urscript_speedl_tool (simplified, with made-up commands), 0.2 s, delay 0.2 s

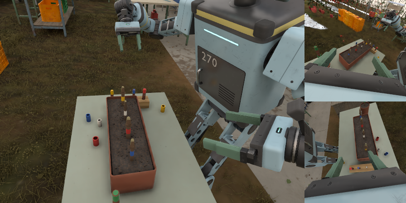R -71 347 887, 23 72 -66, -95 3 -30, 75. L 179 287 309, -72 34 60, 63 -1 77, 110. Base. Camera 706, 5 59 81, 100 -9 0

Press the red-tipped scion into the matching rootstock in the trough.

right: speedl(in_tool([-0.186, -0.065, 0.154, -0.07, -0.60, 0.07]), a=5)
right: rq_move(122)
left: speedl(in_tool([0.000, 0.000, 0.000, 0.00, 0.00, 0.00]), a=5)
left: rq_move(0)
set_base([0.000, 0.000, 0.00])
